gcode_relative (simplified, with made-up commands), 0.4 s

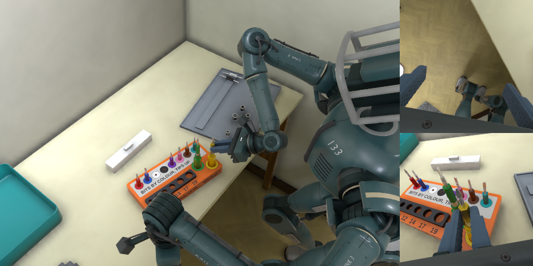R 427 -79 133, 85 -17 -50, -20 -98 0, 13. L 490 352 251, 0 0 -100, 26 -97 0, 110. Base. Camera 384 666 1060, 8 -65 -76, -99 -13 1

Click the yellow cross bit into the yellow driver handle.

T1 G91 G1 X-0.3 Y0.1 Z2.0 A-0.1 B0.4 C0.0 S24.2
